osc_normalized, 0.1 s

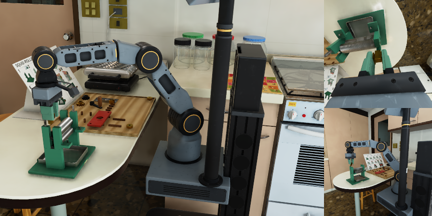R 483 289 980, 0 0 -100, -1 100 0, 21. Base. Camera -53 1248 1436, 15 -91 -38, -98 -18 2

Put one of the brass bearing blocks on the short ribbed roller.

[0.000, 0.000, 0.000, 0.000, 0.000, 0.000, 1.00, 0.000, 0.000, 0.000]
